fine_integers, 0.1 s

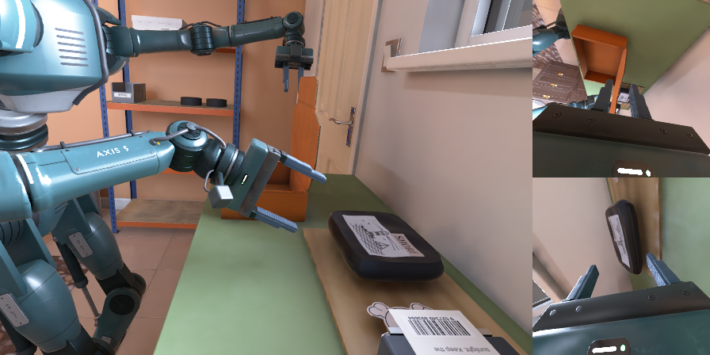R 567 -262 112, 92 -1 -39, -39 1 -92, 85. L 605 224 280, -1 -49 -87, 100 0 0, 30. Base. Camera 464 -734 299, 8 95 -30, 100 -6 7
56689,-26178,11158,-14903,15115,-9876,8500,60534,22364,28039,19407,19361,-5083,2970,0,0,0

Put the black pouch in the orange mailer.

57076,-26114,10738,-14814,14966,-10042,8500,60541,22375,28035,19411,19364,-5077,2970,-4,4,0
